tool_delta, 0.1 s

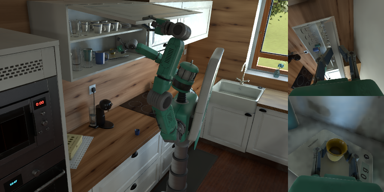R -259 513 2151, -85 40 35, 39 0 92, 39. L 11 152 1300, -78 -9 62, 7 -100 -5, 20. Base. Camera 1211, 2 39 92, 100 -4 0

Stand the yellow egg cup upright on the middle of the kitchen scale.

R504499507500501500490 L501500501500500500480 B500500500
